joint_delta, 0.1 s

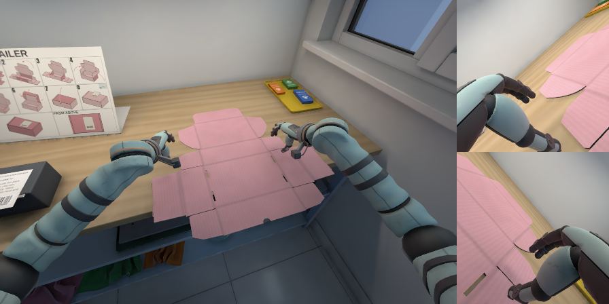R joints 43 47 -16 96 61 -65 31, 648 -254 847, 29 10 -95, 91 29 30, 56, tips 13 6 105, 18 75 106, 3 74 105. L joints 51 34 -32 105 38 -84 80, 627 109 856, 33 -17 -93, -94 -2 -33, 68, tips 13 0 105, 18 -80 106, 4 -82 105. Torso joints 168. Base. Head -7 33. Camera 199 -12 1284, 69 -10 -72, -12 -99 3

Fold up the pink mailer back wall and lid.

R499500472597507350658497t499506500i500499500m500498500 L493534541493605551467496t500499499i500503500m500505500 B500500500
